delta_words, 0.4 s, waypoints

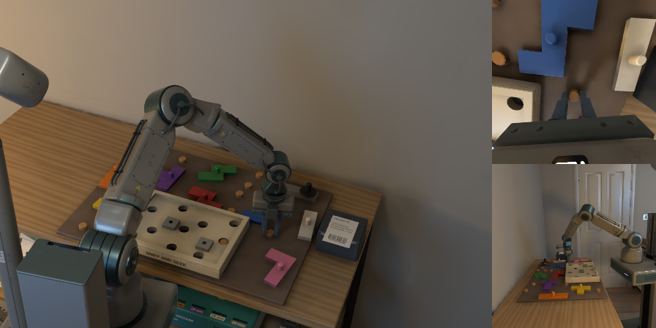R 145 1327 1483, 0 100 0, 99 0 -10, 22. Base. Camera 1363, 3 59 80, 100 -6 0

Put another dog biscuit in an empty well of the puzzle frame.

R left 40 up 50 near 20 cw 6 close 3 B500500500
